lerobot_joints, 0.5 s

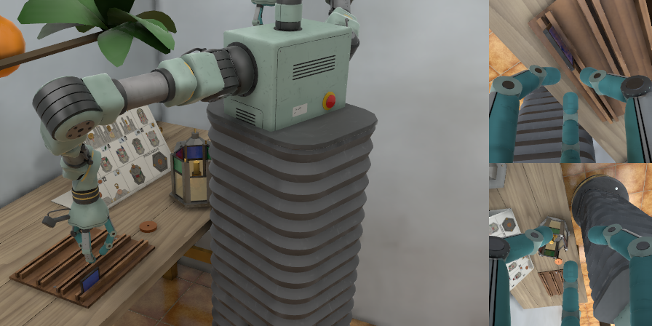R joints 118 52 -79 122 -108 137 44, 341 -236 509, 0 0 -100, -95 32 0, 44, tips 0 -30 147, 26 15 147, -26 15 146. L joints 59 103 -109 127 -134 55 40, 170 490 106, 0 0 -100, 94 35 0, 25, tips 0 20 146, 18 -11 146, -18 -10 146. Torso joints 498. Base. Camera -863 939 854, 67 -61 -43, -67 -74 1
{"right_j1.pos": 118.5, "right_j2.pos": 51.8, "right_j3.pos": -78.9, "right_j4.pos": 121.8, "right_j5.pos": -108.0, "right_j6.pos": 137.3, "right_j7.pos": 43.6, "right_grip.pos": 31, "right_thumb_x.pos": 0.0, "right_thumb_y.pos": -29.9, "right_thumb_z.pos": 146.6, "right_index_x.pos": 25.7, "right_index_y.pos": 14.9, "right_index_z.pos": 146.7, "right_middle_x.pos": -25.8, "right_middle_y.pos": 15.2, "right_middle_z.pos": 146.4, "left_j1.pos": 59.1, "left_j2.pos": 102.7, "left_j3.pos": -109.2, "left_j4.pos": 126.8, "left_j5.pos": -134.0, "left_j6.pos": 55.4, "left_j7.pos": 39.9, "left_grip.pos": 18, "left_thumb_x.pos": 0.0, "left_thumb_y.pos": 20.2, "left_thumb_z.pos": 146.4, "left_index_x.pos": 17.7, "left_index_y.pos": -10.6, "left_index_z.pos": 146.3, "left_middle_x.pos": -17.9, "left_middle_y.pos": -10.2, "left_middle_z.pos": 146.2, "t1.pos": 497.6, "forward.pos": 0.0, "left.pos": 0.0, "turn_left.pos": 0.0}

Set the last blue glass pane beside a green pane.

{"right_j1.pos": 118.5, "right_j2.pos": 51.8, "right_j3.pos": -78.9, "right_j4.pos": 121.8, "right_j5.pos": -108.0, "right_j6.pos": 137.3, "right_j7.pos": 43.6, "right_grip.pos": 31, "right_thumb_x.pos": 0.0, "right_thumb_y.pos": -29.9, "right_thumb_z.pos": 146.1, "right_index_x.pos": 25.7, "right_index_y.pos": 15.1, "right_index_z.pos": 146.6, "right_middle_x.pos": -26.3, "right_middle_y.pos": 15.4, "right_middle_z.pos": 146.3, "left_j1.pos": 58.6, "left_j2.pos": 102.7, "left_j3.pos": -113.6, "left_j4.pos": 121.8, "left_j5.pos": -132.2, "left_j6.pos": 48.2, "left_j7.pos": 41.0, "left_grip.pos": 18, "left_thumb_x.pos": 0.0, "left_thumb_y.pos": 20.3, "left_thumb_z.pos": 146.4, "left_index_x.pos": 17.7, "left_index_y.pos": -10.7, "left_index_z.pos": 146.3, "left_middle_x.pos": -18.1, "left_middle_y.pos": -10.2, "left_middle_z.pos": 146.1, "t1.pos": 497.6, "forward.pos": 0.0, "left.pos": 0.0, "turn_left.pos": 0.0}
